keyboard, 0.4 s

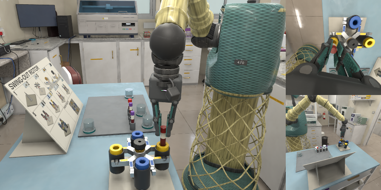R 59 299 518, 0 100 0, -99 0 16, 15. Camera 475, 0 37 93, 100 -1 0

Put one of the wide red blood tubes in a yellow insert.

> f23 s1 x15
